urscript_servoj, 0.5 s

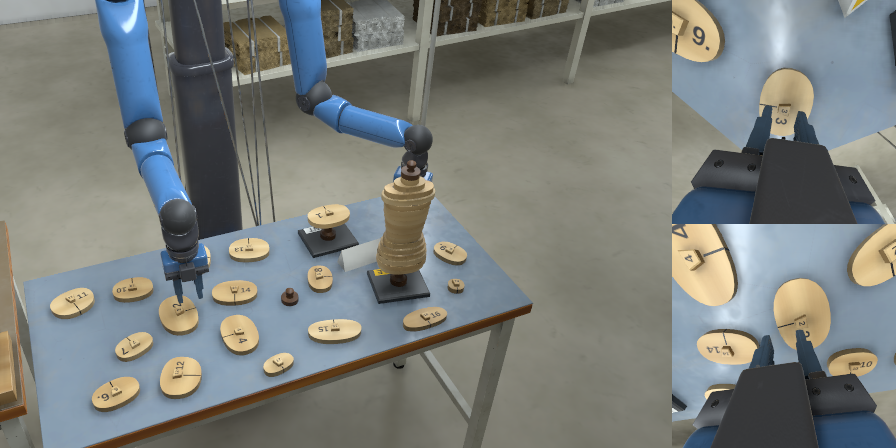R joints 0 9 85 0 -94 4, 488 -217 56, -1 1 -100, -7 -100 -1, 34. L joints 32 2 92 0 -94 -75, 392 410 50, 0 0 -100, -69 -73 0, 34. Torso joints 728. Base. Camera 1663 -407 1166, -71 34 -62, 41 91 3
servoj([0.0071, 0.1488, 1.4779, 0.0059, -1.6340, 0.0680]) # right
rq_move(163) # right
servoj([0.5571, 0.0317, 1.6005, 0.0003, -1.6328, -1.3134]) # left
rq_move(163) # left
set_torso([0.728])
set_base([0.000, 0.000, 0.0000])

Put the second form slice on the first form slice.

servoj([0.0744, 0.1746, 1.4258, 0.0046, -1.6016, -0.0969]) # right
